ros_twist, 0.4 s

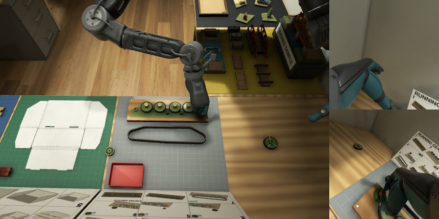R 498 -62 46, 0 -1 -100, 97 26 0, 5, tips 18 33 107, 18 59 108, 7 45 62, -10 43 55. L 751 165 371, 59 -51 -63, -73 -67 -15, 96, tips 15 12 123, 21 -106 124, 4 -106 125, -13 -107 122. Base. Camera 926 -165 748, -52 -3 -86, -2 100 -2

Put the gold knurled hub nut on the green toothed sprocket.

right_twist: {linear: {x: -0.001, y: 0.003, z: 0.000}, angular: {x: 0.00, y: 0.00, z: -0.01}}
right_gripper: {position: 0.007}
right_thumb: {thumb_x: -0.003, thumb_y: -0.021, thumb_z: 0.008}
right_index: {index_x: -0.005, index_y: 0.021, index_z: 0.009}
right_middle: {middle_x: 0.000, middle_y: 0.000, middle_z: 0.000}
right_ring: {ring_x: 0.000, ring_y: 0.000, ring_z: 0.000}
left_twist: {linear: {x: 0.000, y: 0.000, z: 0.000}, angular: {x: 0.00, y: 0.00, z: 0.00}}
left_gripper: {position: 0.096}
left_thumb: {thumb_x: 0.000, thumb_y: 0.000, thumb_z: 0.000}
left_index: {index_x: 0.000, index_y: 0.000, index_z: 0.000}
left_middle: {middle_x: 0.000, middle_y: 0.000, middle_z: 0.000}
left_ring: {ring_x: 0.000, ring_y: 0.000, ring_z: 0.000}
cmd_vel: {linear: {x: 0.000, y: 0.000}, angular: {z: 0.000}}
